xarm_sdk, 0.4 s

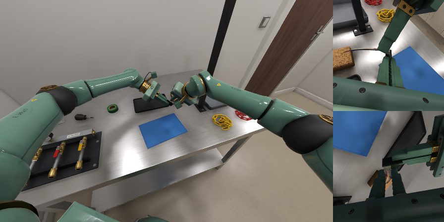R 634 112 913, 37 53 -76, -6 83 55, 14. L 621 149 901, 4 -82 -57, -100 2 -9, 2. Camera 185 23 1282, 68 20 -70, 28 -96 0
right.set_servo_cartesian([633.9, 111.7, 913.3, 144.2, 19.9, 170.4])
right.set_gripper_position(109)
left.set_servo_cartesian([621.3, 148.8, 900.6, -170.9, -54.9, -98.5])
left.set_gripper_position(17)

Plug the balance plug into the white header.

right.set_servo_cartesian([644.6, 113.5, 913.8, 144.4, 18.7, 171.2])
right.set_gripper_position(68)
left.set_servo_cartesian([627.0, 149.9, 902.3, -170.2, -55.1, -97.2])
left.set_gripper_position(1)
